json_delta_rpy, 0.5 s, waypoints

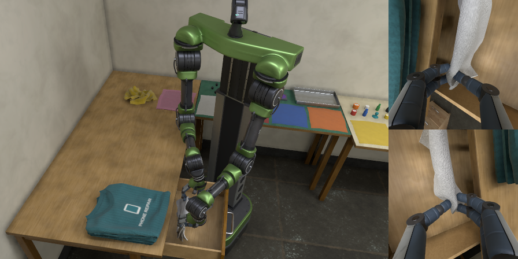R 380 46 765, 38 -22 -90, 40 -84 37, 7, tips 0 -11 143, 12 14 146, -12 13 145. L 511 126 763, 12 -55 -82, -53 66 -53, 3, tips 0 8 141, 12 -13 146, -12 -12 145. Base. Camera 1186 646 2113, -61 -45 -65, -62 78 5

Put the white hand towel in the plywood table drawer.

{"right": {"position": {"x": -29.9, "y": 51.1, "z": -60.3}, "rotation": {"roll": 3.8, "pitch": -0.2, "yaw": 0.8}, "grip": 0.00, "thumb": {"thumb_x": 0.0, "thumb_y": 17.8, "thumb_z": -9.0}, "index": {"index_x": 0.0, "index_y": -16.3, "index_z": -7.0}, "middle": {"middle_x": 0.0, "middle_y": -14.7, "middle_z": -6.4}}, "left": {"position": {"x": -29.8, "y": 52.0, "z": -60.9}, "rotation": {"roll": 4.8, "pitch": 2.6, "yaw": -1.2}, "grip": 0.00, "thumb": {"thumb_x": 0.0, "thumb_y": -13.5, "thumb_z": -6.6}, "index": {"index_x": 0.0, "index_y": 16.3, "index_z": -7.2}, "middle": {"middle_x": 0.0, "middle_y": 14.1, "middle_z": -6.3}}, "base": {"forward": -0.2, "left": 0.1, "turn_left": 0.0}}
